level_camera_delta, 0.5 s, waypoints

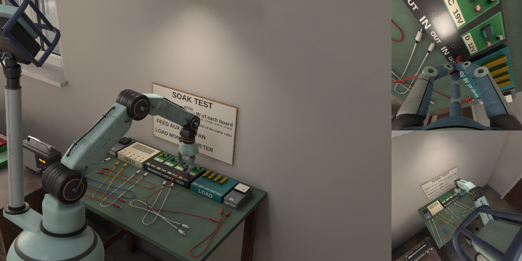R -4 1038 1661, 0 100 1, 100 0 -10, 1, tips 0 -9 147, 6 3 146, -10 2 146. Base. Camera 1131, 1 45 89, 100 -3 0

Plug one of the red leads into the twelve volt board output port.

R505503506500500500499t500503499i494499497m505501499 B500500500
